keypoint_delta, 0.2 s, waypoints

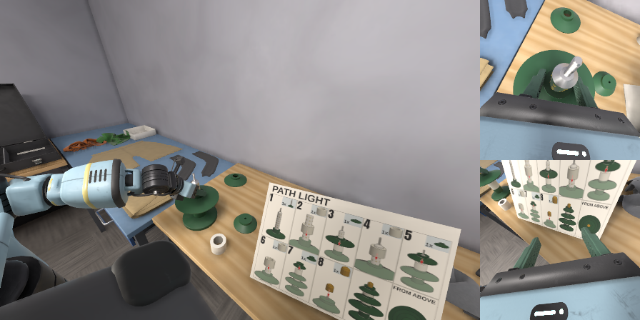R 310 385 38, -15 55 82, 98 0 18, 80. L -173 420 508, 34 71 62, 88 -1 -48, 55. Base. Head 43 29. Camera 1361, 0 48 88, 100 0 0

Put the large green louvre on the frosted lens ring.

R500500500 L500504499495500503505500497 B500500500
